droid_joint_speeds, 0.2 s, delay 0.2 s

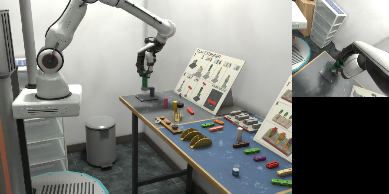R joints -6 26 94 6 95 -153, 539 164 147, -2 0 -100, -47 88 0, 25, tips 22 44 176, 35 92 178, 8 89 177, -15 61 80, -31 59 73. Torso joints 466. Base. Camera 278 -1434 549, 15 94 -32, 99 -16 1

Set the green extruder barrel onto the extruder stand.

[0.01, -0.66, 0.90, 1.02, -1.58, 1.69, 0.92, 0.000, 0.000, 0.000, 0.000, 0.000, 0.000, 0.000, 0.000, 0.000, 0.000, 0.000, 0.000, 0.000, 0.000, 0.000, 0.000, 0.000, 0.000, 0.00]
